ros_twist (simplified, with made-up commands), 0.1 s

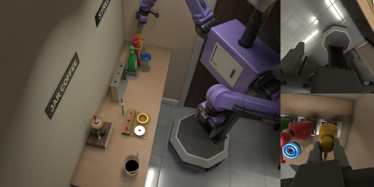R 284 -627 244, 20 -8 -98, -39 -92 -1, 27. L 410 222 410, 0 0 -100, 0 -100 0, 94. Base. Camera 868 485 1280, -27 -50 -82, -89 46 1

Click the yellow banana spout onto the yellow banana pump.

right_twist: {linear: {x: 0.003, y: -0.001, z: -0.004}, angular: {x: 0.00, y: 0.00, z: 0.00}}
right_gripper: {position: 0.000}
left_twist: {linear: {x: 0.000, y: 0.000, z: 0.000}, angular: {x: 0.00, y: 0.00, z: 0.00}}
left_gripper: {position: 0.094}
cmd_vel: {linear: {x: 0.000, y: 0.000}, angular: {z: 0.00}}
